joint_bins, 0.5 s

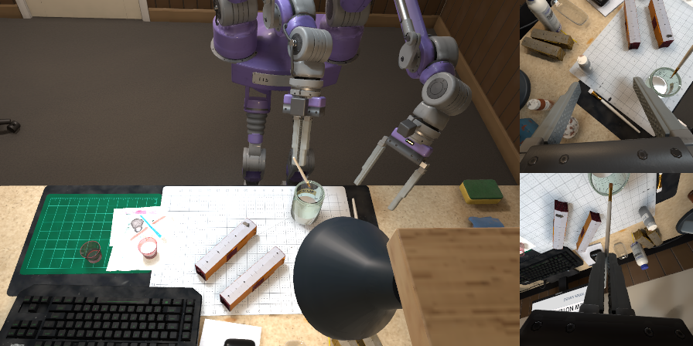R joints -18 13 106 -21 49 56, 579 -38 251, 60 -5 -80, 41 87 26, 4. L joints 5 29 101 34 63 116, 648 125 227, 40 -45 -80, -74 -67 0, 78. Torso joints 291. Camera 1139 -176 916, -62 6 -78, 4 100 5

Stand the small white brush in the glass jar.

123 144 164 123 131 134 0 128 128 128 128 128 128 248 128
